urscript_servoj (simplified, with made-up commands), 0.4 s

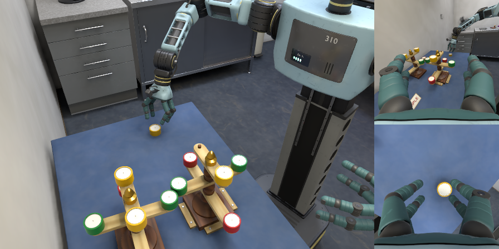R joints 99 86 -122 112 -103 49 -79, 451 -381 96, 32 10 -94, 31 -95 0, 50, tips 18 -33 131, 19 33 131, -19 33 131, -19 -33 131. L joints 24 52 -4 81 135 -87 8, 497 277 331, 16 -99 -7, -98 -15 -13, 112, tips 19 66 131, 19 -66 131, -19 -66 131, -19 66 131. Torso joints 739. Base. Camera 955 352 808, -51 -57 -65, -74 67 -1
right: servoj([1.7252, 1.4989, -2.1240, 1.9513, -1.7893, 0.8617, -1.3708])
right: rq_move(141)
right: set_thumb([0.018, -0.033, 0.131])
right: set_index([0.019, 0.033, 0.131])
right: set_middle([-0.019, 0.033, 0.131])
right: set_ring([-0.019, -0.033, 0.131])
left: servoj([0.4216, 0.9036, -0.0707, 1.4221, 2.3645, -1.5113, 0.1434])
left: rq_move(0)
left: set_thumb([0.019, 0.066, 0.131])
left: set_index([0.019, -0.066, 0.131])
left: set_middle([-0.019, -0.066, 0.131])
left: set_ring([-0.019, 0.066, 0.131])
set_torso([0.739])
set_base([0.000, 0.000, 0.0000])

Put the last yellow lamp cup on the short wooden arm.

right: servoj([1.6466, 1.5068, -2.1589, 1.8935, -1.8685, 0.7518, -1.2267])
right: rq_move(142)
right: set_index([0.019, 0.034, 0.131])
set_base([0.000, 0.000, 0.0001])
